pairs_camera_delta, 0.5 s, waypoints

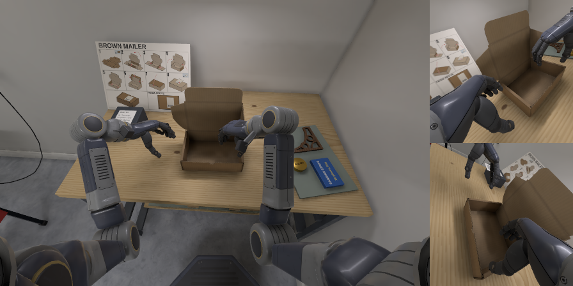R 57 15 645, -3 61 79, -71 -57 41, 65, tips 15 7 124, 21 87 126, 4 87 125, -12 87 122, -27 90 109. L -176 5 646, 42 63 65, -42 78 -47, 72, tips 15 -4 125, 21 -90 125, 4 -90 125, -12 -91 122, -27 -89 109. Base. Head 0 52. Camera 1473, 0 -61 -79

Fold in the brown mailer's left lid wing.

R: position x=-16 y=+34 z=+57 rotation rx=-0.3 ry=-5.7 rz=-11.0 grip=+1 thumb thumb_x=+0 thumb_y=+0 thumb_z=+0 index index_x=+0 index_y=+0 index_z=+0 middle middle_x=+0 middle_y=+0 middle_z=+0 ring ring_x=+0 ring_y=+0 ring_z=+0 little little_x=+0 little_y=+0 little_z=+0 | L: position x=-19 y=-55 z=+44 rotation rx=-5.5 ry=-2.1 rz=-27.0 grip=+1 thumb thumb_x=+0 thumb_y=+0 thumb_z=+0 index index_x=+0 index_y=+0 index_z=+0 middle middle_x=+0 middle_y=+1 middle_z=+0 ring ring_x=+0 ring_y=+0 ring_z=+0 little little_x=-1 little_y=-4 little_z=-1 | base forward=+0 left=+0 turn_left=+0.0
